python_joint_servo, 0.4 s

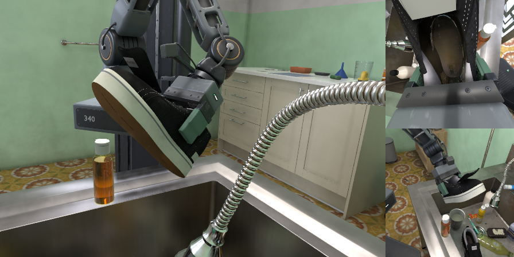R joints -55 33 110 -66 56 -46, 431 281 952, 65 -38 -66, -50 -87 0, 81. Torso joints 516. Camera 923 433 1096, -94 -21 -27, -23 97 5
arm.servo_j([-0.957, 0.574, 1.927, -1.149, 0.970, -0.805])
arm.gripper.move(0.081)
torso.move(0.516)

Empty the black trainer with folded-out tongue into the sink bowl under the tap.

arm.servo_j([-0.985, 0.512, 1.926, -0.689, 0.871, -1.006])
arm.gripper.move(0.072)
